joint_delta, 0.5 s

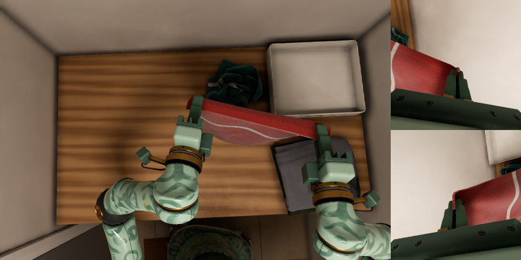R joints 126 17 -57 85 91 -120 0, 611 -105 1390, 92 8 -39, -39 -4 -92, 3. L joints 115 23 -41 87 86 -125 -6, 635 155 1387, 92 -5 -40, 40 4 92, 3. Torso joints 260. Base. Camera 490 137 2025, 14 2 -99, 15 -99 0

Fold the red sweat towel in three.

R493499506499494494499497 L498500499501497501500497 B500500500
